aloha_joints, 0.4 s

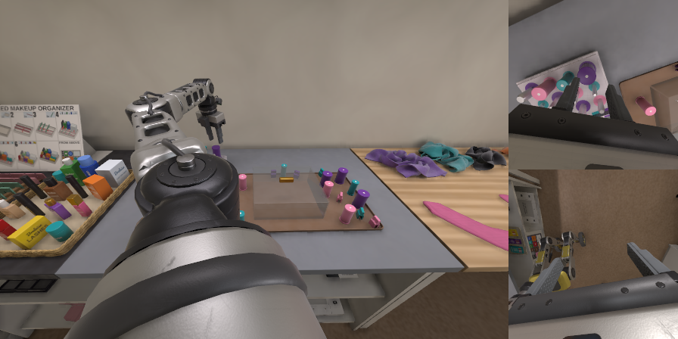R joints 17 136 2 96 138 -104 6, 281 -412 1223, 0 0 -100, 0 -100 0, 110. L joints 88 108 -84 50 90 -87 -20, 128 783 951, 9 8 -99, 62 -78 0, 45. Torso joints 383. Base. Head 71 36. Camera 68 83 1273, 26 77 -58, 95 -32 0
[1.536, 1.892, -1.471, 0.873, 1.575, -1.513, -0.346, 0.41, 0.303, 2.382, 0.029, 1.683, 2.410, -1.810, 0.100, 1.00, 0.383, 0.000, 0.000, 0.000, 1.243, 0.621]

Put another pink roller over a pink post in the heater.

[1.550, 2.038, -1.384, 1.372, 1.553, -1.663, -0.171, 0.41, 0.303, 2.382, 0.029, 1.683, 2.411, -1.810, 0.100, 1.00, 0.383, 0.000, 0.000, 0.000, 1.243, 0.621]
